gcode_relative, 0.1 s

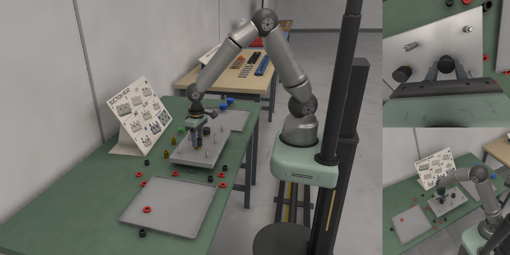R 449 179 94, 0 0 -100, 17 99 0, 39. Base. Camera 60 1218 700, 33 -84 -44, -94 -35 -5

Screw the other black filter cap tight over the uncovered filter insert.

G91 G1 X0.1 Y0.0 Z0.0 A-0.1 B0.3 C-11.8 S28.8
